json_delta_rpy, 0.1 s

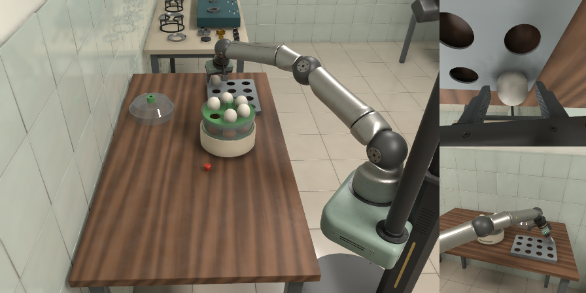R 844 -181 47, 43 -31 -85, 58 82 0, 63. Base. Camera -155 1086 872, 49 -64 -60, -79 -61 0

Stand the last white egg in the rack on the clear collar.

{}
